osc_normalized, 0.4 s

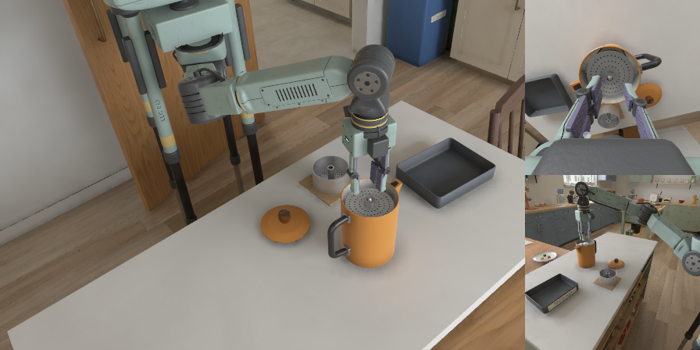R 815 124 199, -1 0 -100, -14 -99 0, 36. Base. Camera 1391 -292 854, -71 25 -66, 42 90 -12

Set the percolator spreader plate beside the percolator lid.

[0.016, 0.014, -0.036, 0.000, 0.000, 0.000, 0.40, 0.000, 0.000, 0.000]
